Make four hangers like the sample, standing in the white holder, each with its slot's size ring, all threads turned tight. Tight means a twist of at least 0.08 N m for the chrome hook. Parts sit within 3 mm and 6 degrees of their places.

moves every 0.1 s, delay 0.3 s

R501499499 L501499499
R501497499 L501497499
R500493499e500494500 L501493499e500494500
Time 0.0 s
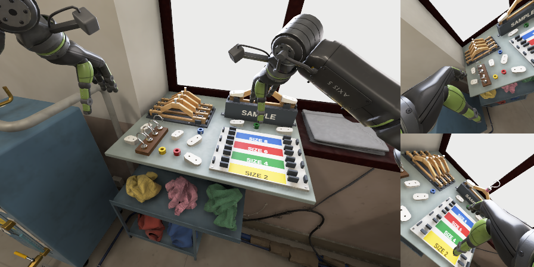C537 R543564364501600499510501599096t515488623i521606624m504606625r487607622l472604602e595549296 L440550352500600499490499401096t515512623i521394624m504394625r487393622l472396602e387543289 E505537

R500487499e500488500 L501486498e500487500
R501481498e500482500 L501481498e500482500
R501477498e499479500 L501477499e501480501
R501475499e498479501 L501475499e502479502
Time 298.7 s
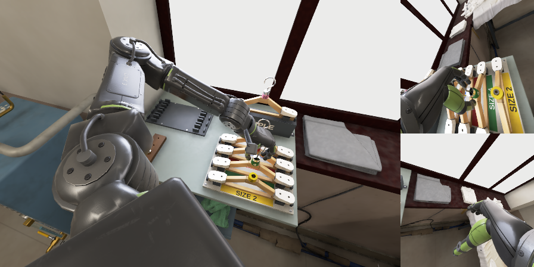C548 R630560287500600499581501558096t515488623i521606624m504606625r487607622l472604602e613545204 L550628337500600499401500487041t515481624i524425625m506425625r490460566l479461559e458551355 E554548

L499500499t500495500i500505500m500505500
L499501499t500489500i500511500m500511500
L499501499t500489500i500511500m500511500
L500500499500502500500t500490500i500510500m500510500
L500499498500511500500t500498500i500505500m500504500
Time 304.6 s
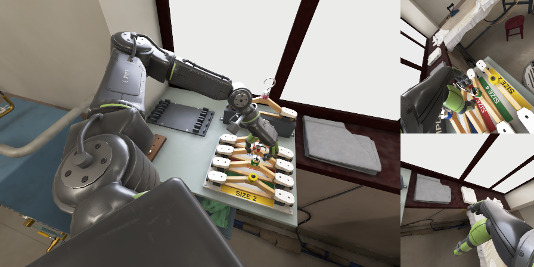C548 R630560287500600499581501558096t515488623i521606624m504606625r487607622l472604602e613545204 L550624338499600499405500531041t515481624i524425626m506426626r490460566l479461559e458546355 E554548

L499499499500466500500
L499498499501465499500
L499498498501460499500
L500499497500454500500
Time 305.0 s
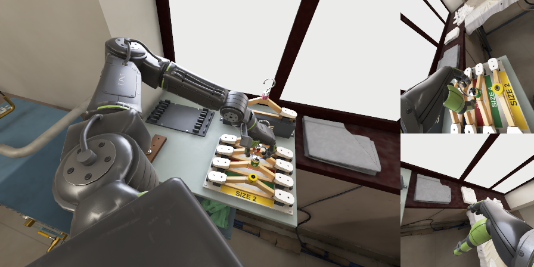C548 R630561287500600499581501558096t515488623i521606624m504606625r487607622l472604602e613546204 L549625338499600499401499488041t515481624i524425626m506426626r490460566l479461559e456552355 E554548

L500499497500449500500
L500499497500446500500e557509501
L500499497500444500500
L500499496501443501500
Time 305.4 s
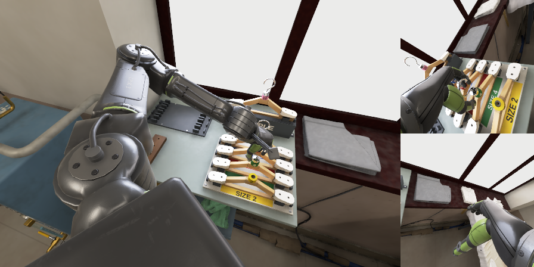C548 R630561287500600499581501558096t515488623i521606624m504606625r487607622l472604602e613545204 L549625337500600499427499431041t515481624i524425626m506426626r490460566l479461559e468557357 E554548

L500499495500443501500e555502490
L500500495499443501500e554481487
L501499498500448501500e545473487
Re500500501 L501502499500456501500e533478487
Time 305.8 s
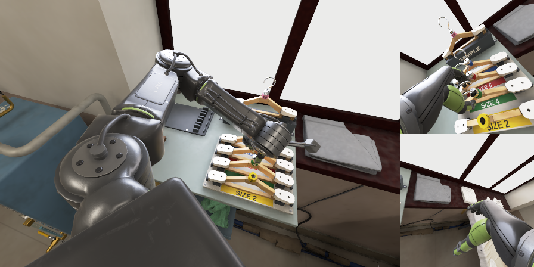C548 R630560287500600499581501558096t515488623i521606624m504606625r487607622l472604602e613545204 L548624336501600499503499400041t515481624i524425626m506426626r490460566l479461559e491559354 E554548

L501505500500470501500e523487490
L500508501500486501500e511497495
L500507502
hold
